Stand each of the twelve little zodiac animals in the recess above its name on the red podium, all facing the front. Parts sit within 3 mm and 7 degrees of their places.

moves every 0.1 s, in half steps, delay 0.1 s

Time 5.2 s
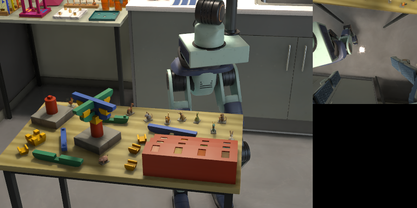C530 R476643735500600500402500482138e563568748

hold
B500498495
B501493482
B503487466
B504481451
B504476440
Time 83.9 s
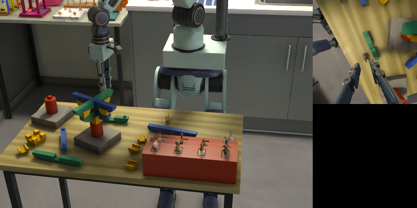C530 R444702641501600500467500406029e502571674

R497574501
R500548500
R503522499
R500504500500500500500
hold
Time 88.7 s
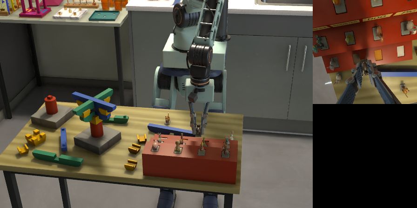C530 R535715579500600501401499513015e555590645

R510514491
hold
hold
hold
hold
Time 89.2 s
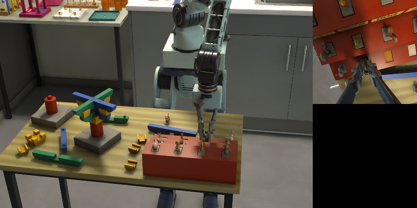C530 R539718576500600500402500519015e557593643

R497508501
R497514501
R498516499
R498512499
R500508500
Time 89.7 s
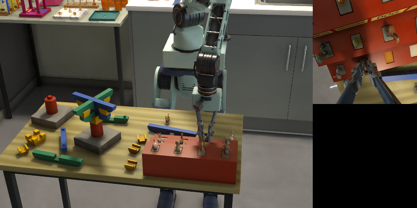C530 R538721576500600500402500519015e557594642

R500506500500500500513
hold
hold
hold
hold
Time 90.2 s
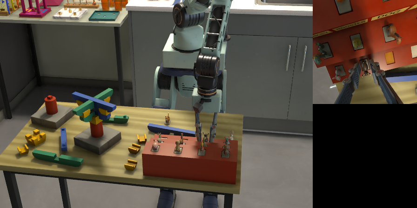C530 R538722576500600500402500519029e557595641

hold
R500484500
R500464500
R500442500
R499432502500498500507
R494444511500482500500
R488462521500464500500
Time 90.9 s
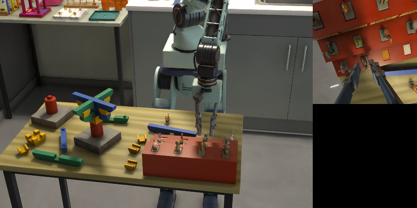C530 R538711576500600500402500518029e556590646

R480482529502448501500
R476492534502438501500
R475496538500432500500e471474519
R476498540500430500500
R476502540502430501500
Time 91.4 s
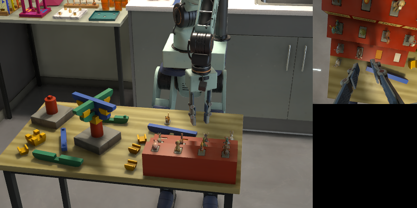C530 R533705584500600500405500469036e549581652

R474502539502428501500
R474502539502428501500
R474504539500430500500
R474506539500430500500
R474506539502430501500
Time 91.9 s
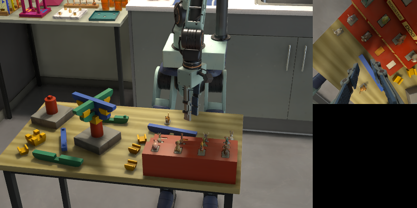C530 R526706595500600499445500417036e540575658

R476506540502430501500
R474506539502430501500
R474506539500430500500e477490517
R475508538500430500500
R476510540502428501500
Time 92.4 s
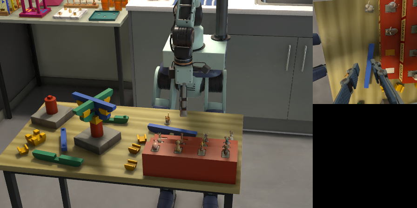C530 R519707606500600500508500400036e531571663

R474510539502428501500
R474510539500430500500
R474510539500430500500
R476512540500430500500
R476516540502430501500
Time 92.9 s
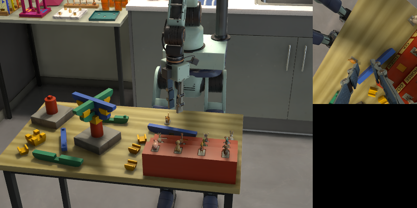C530 R512710617500600500568500427036e524569668

R475518538502434501500e460500510
R480518531500444500500e451504511
R484520524500458500500e457506507
R492518514500474500500e470508499
R498510506500488500500
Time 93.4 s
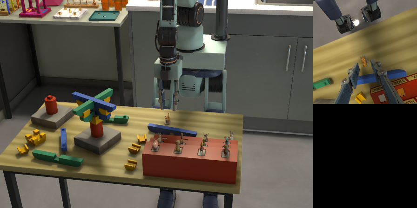C530 R507715626500600500597500474036e513569671

hold
R500500500
hold
R500504500
R500518500500498500500
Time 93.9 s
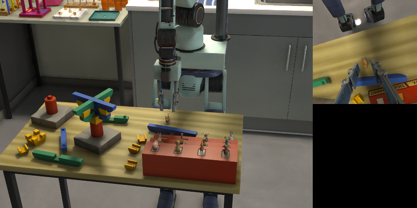C530 R506716626500600500598500479036e511570671

R498536499e476520472
R498548499e469528463
R500548500500500500464e474530460
R500534500e483522470
R500518500e491512484
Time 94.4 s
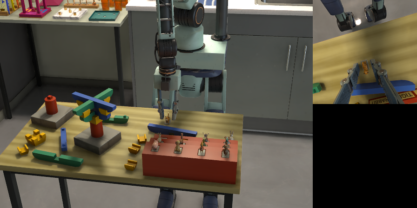C530 R506727626500600500598500480036e506576663

R500508500e496506494
Re500502500
hold
hold
hold
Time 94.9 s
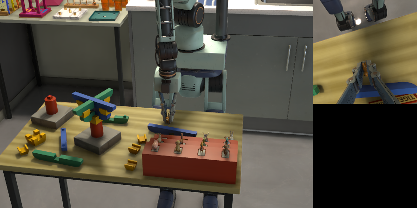C530 R506728626500600500598500480012e505577661

hold
R503484499500504500500
R506468496500510500500e498484529
R519462488500528500500
R531466480500550500500
R542474473501566498500
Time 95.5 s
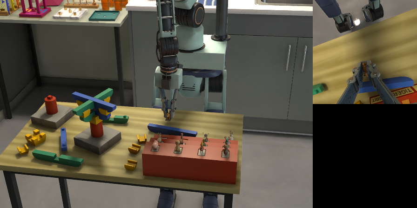C530 R508723625500600500595500470012e506574665

R542480469501572498500
R538484467500574500500
R536486467500574500500
R532486465498576499500
R528488466500574500500
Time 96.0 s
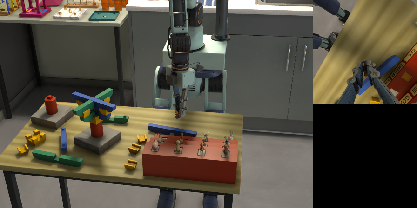C530 R519717617500600500556500417012e516573664

R523490462500576500500
R520494463500576500500
R516494463498574499500
R512494462498574499500
R509494459498574499500
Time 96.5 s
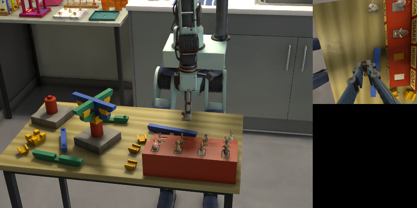C530 R525715607500600500489500401012e524574660

R506496457500574500500
R501498458500576500500e533516476
R497498456500576500500
R495500456499574502500
R490500453497576501500
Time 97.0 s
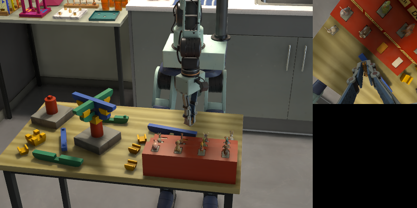C530 R526714596500600500427500432012e532578654

R485502454498574499500
R483504455498572499500
R481508454500570500500
R480512458500562500500
R483518470498544499500
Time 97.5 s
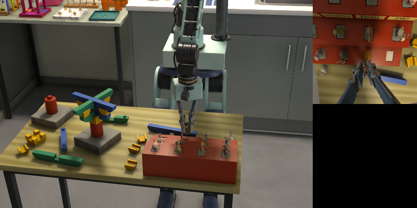C530 R522715583500600500400500495012e536585646

R489520483497526501500
R496514494
R499504497500502500500
hold
hold
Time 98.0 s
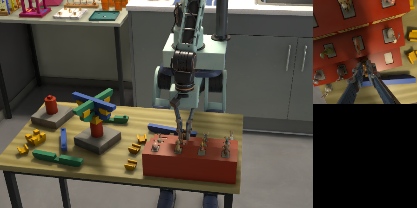C530 R520718579500600500402500517012e537589641

R502506501
R500510500
R500514500
R500512500
R500510500
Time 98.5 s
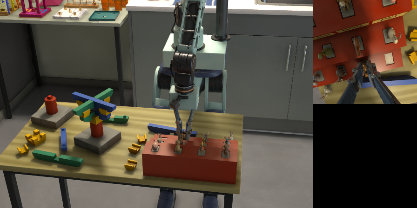C530 R520720579500600500402500517012e537590640

R500506500500500500524
hold
hold
hold
hold
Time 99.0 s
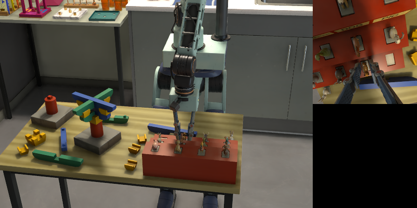C530 R520722579500600500402500517032e537591640

hold
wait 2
R500484500
R500468500
R502448501
R510440502500502500500
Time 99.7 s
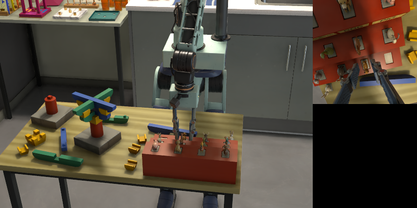C530 R520717579500600500402500517036e537589641

R538450508500504500500
R566468517500508500500
R590484521502510501500
R604492524502512501500
R612504525500512500500
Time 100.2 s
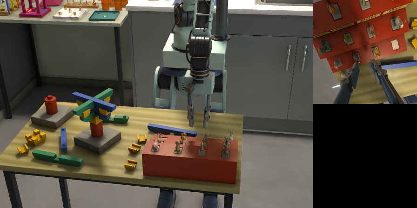C530 R536707582500600500403500524036e543582649

R609514524500512500500e558502517
R598526522501510498500e554510510
R585534519501508498500
R553534514500506500500
R528530506
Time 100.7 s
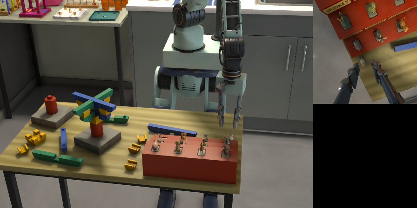C530 R562713588500600500406500533036e558583653

R508520501
hold
hold
hold
R500520500
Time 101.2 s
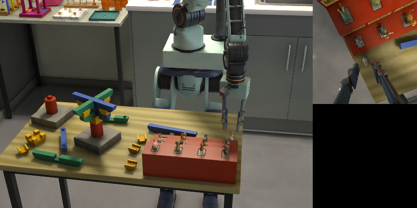C530 R563716589500600500406500534036e560585652

R501540503500498500500
R502550501
R500548500500500500464
R500534500
R500520500
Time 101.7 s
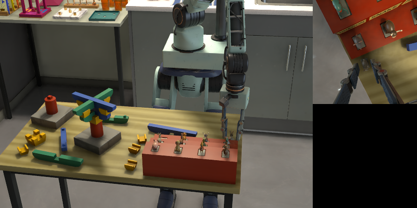C530 R563727589499600501406499533034e561590647

R500508500
hold
hold
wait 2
R499488502
R493470502
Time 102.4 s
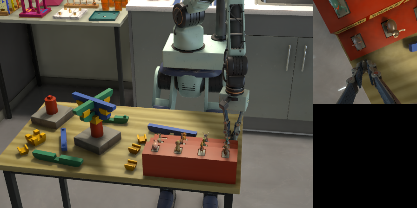C530 R564728589500600500406500533015e561591646

R473450505500498500500
R448440508500496500500
R421440511501494498500
R404448511501494498500
R395460505502494501500
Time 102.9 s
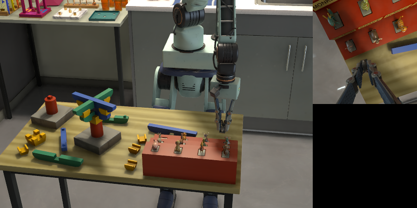C530 R553716590500600500405500530015e554583652

R390470501501494503500
R388478492501494503500
R388486485500494500500
R389498477500492500500
R393510472500492500500
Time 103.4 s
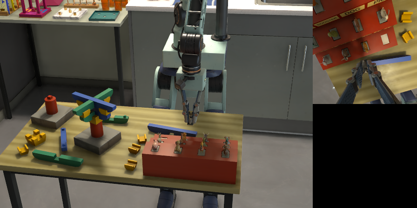C530 R523708590500600500403500525015e539579653

R410530472499494502500e464534459
R430544476499496502500
R461546485
R483536494
R498520499
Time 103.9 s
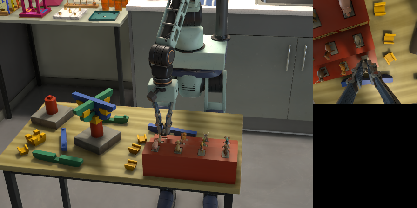C530 R502716583501600501402501520015e528587643

hold
hold
hold
R499504497
R500510496
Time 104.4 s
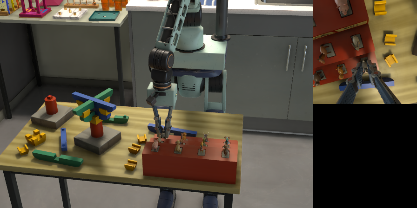C530 R501719583500600500402500520015e528588642

R499514497
R500512500
R500508500
R500506500500500500521
hold
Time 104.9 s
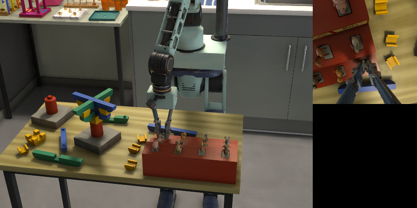C530 R501721583500600500402500520015e527590640

hold
hold
hold
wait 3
R500486500
R500468500
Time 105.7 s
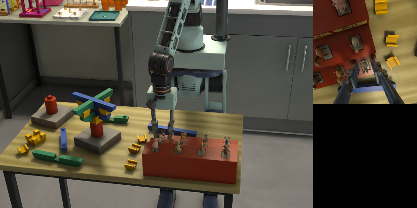C530 R501722583500600500402500520036e527590640

R502446501
R501432503
R502428511
R506434528500500500534
R513432550
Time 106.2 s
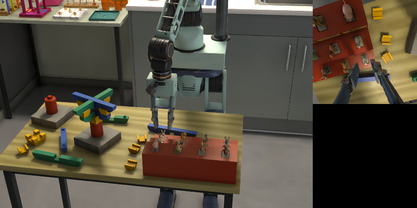C530 R501707583500600500402500520036e529583647

R517430568
R517436573
R516446566
R511460551
R509476533
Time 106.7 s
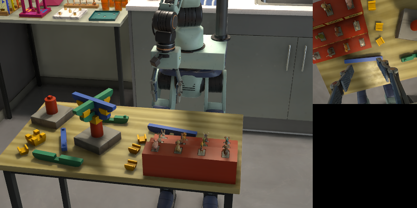C530 R505690600500600499402500520070e531569668

R503490514
hold
R500500500
hold
hold
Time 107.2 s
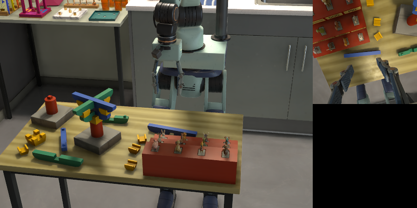C530 R506686604500600500402500520070e531567673

hold
hold
hold
hold
hold
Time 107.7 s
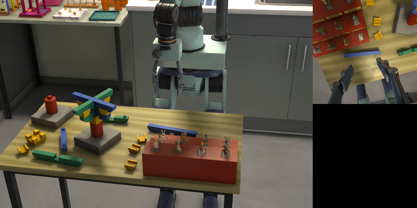C530 R506686604500600500402500520070e531567673

hold
hold
hold
hold
hold
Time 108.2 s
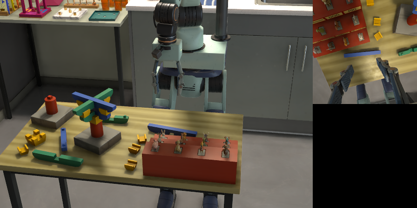C530 R506686604500600500402500520070e531567673

done
